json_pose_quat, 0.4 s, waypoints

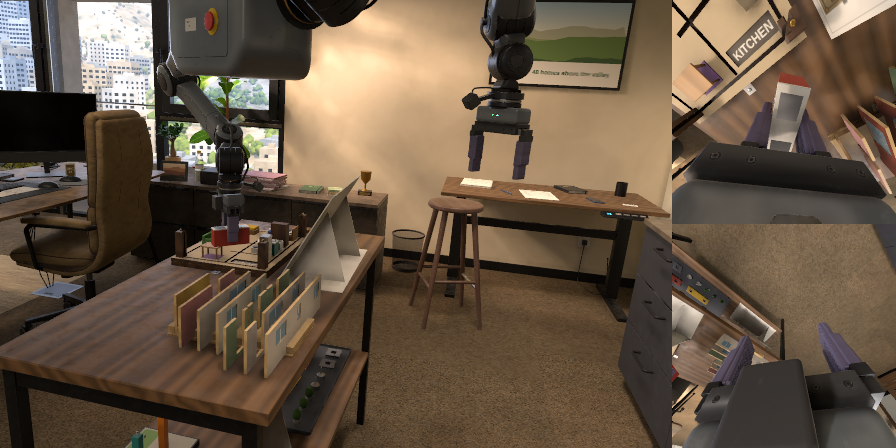R 367 -389 402, 0 0 -100, 0 -100 0, 94. L 112 255 135, 0 0 -100, -18 -98 0, 34. Base. Camera -552 -998 544, 62 74 -25, 78 -63 5
{"right": {"position": [0.367, -0.389, 0.402], "rotation": [0.000, -1.000, 0.000, 0.000], "gripper": 0.094}, "left": {"position": [0.112, 0.255, 0.135], "rotation": [0.002, 0.996, -0.091, 0.002], "gripper": 0.034}, "base": [0.000, 0.000, 0.000]}

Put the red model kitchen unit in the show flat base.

{"left": {"position": [0.167, 0.290, 0.156], "rotation": [-0.001, 0.946, -0.324, -0.001], "gripper": 0.000}}
